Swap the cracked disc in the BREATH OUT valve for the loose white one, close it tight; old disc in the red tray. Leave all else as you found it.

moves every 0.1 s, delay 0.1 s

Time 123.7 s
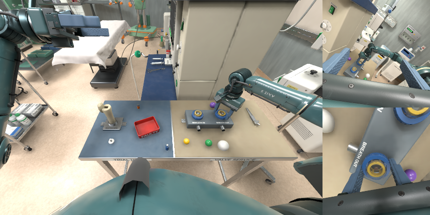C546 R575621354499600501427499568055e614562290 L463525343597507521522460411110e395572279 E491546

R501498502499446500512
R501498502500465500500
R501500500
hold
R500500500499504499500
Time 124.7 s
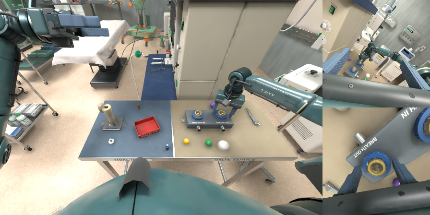C546 R575621355500600500414500552067e613562291 L463525343597507521522460411110e395572279 E491546

R500500500501558499500
R500500500501558499500
R500500500501559499500
R500500500500558499500
R500501499500558499500
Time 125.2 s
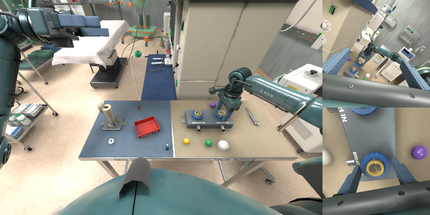C546 R575621355500600500502500600067e613564290 L463525343597507521522460411110e395572279 E491546

R500500500501558499500
R500500500501557499500
R500500500501558499500
R500501500501558499500
R500500500501559499500
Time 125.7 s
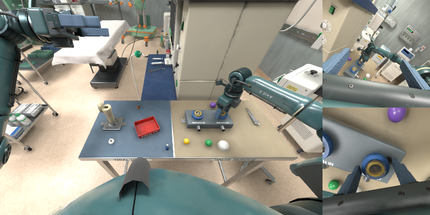C546 R575621355500600500587500549067e612566290 L463525343597507521522460411110e395572279 E491546

R500500499500557499500
R499500500500558499500
R499500500500558499500
R500500500501559499500
R501500500501558498500
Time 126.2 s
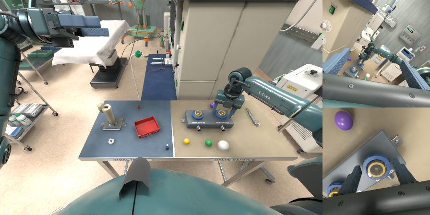C546 R575621355500600500586500449067e611569289 L463525343597507521522460411110e395572279 E491546

R500500500500557498500
R499500500500558499500
R500500500501558499500
R500500500501559499500
R500501500501558499500
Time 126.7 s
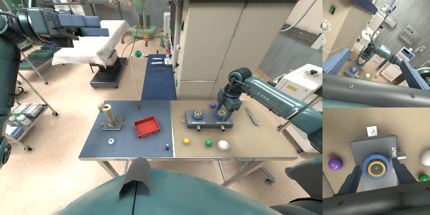C546 R575621355500600500500500400067e610572289 L463525343597507521522460411110e395572279 E491546

R500501500500553499500
R500500499500534499500
R500499500500514500500
R500500500
R500500500500500500485
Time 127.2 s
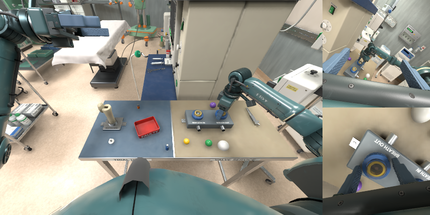C546 R575621355500600500433500426067e609574288 L463525343597507521522460411110e395572279 E491546

hold
hold
hold
hold
hold
R500500500500479500495
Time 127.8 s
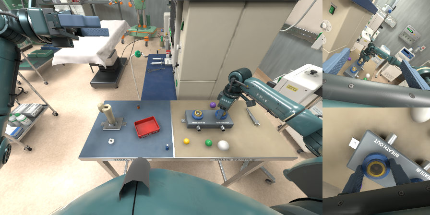C546 R575621355500600500433500426055e609574288 L463525343597507521522460411110e395572279 E491546

R501500500500459501500
R501500500499449501500
R501500501499449501500
R501500501499448501500
R501500501499448501500
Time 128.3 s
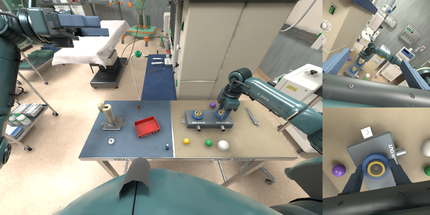C546 R575621355500600500500500400055e610572289 L463525343597507521522460411110e395572279 E491546

R501499501499449500500
R501499501499449500500
R501498501499449500500
R501498501499449501500
R501497501499449501500
